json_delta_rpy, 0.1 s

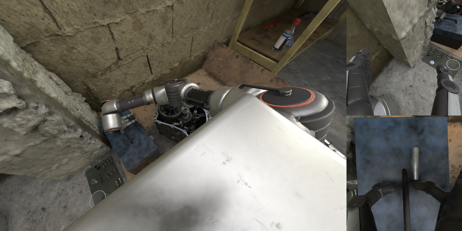R 594 6 203, 43 -4 -90, 6 -100 7, 28, tips 0 -24 129, 23 103 129, 0 22 131, -23 103 129. L 472 580 503, 59 -54 -60, -79 -55 -28, 126, tips 0 76 145, 23 -74 147, 0 -74 147, -23 -74 147. Base. Camera 104 -42 923, 42 -32 -85, -61 -79 0

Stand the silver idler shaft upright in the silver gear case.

{"right": {"position": {"x": 9.1, "y": -3.4, "z": 10.8}, "rotation": {"roll": 0.9, "pitch": -1.3, "yaw": 0.0}}}
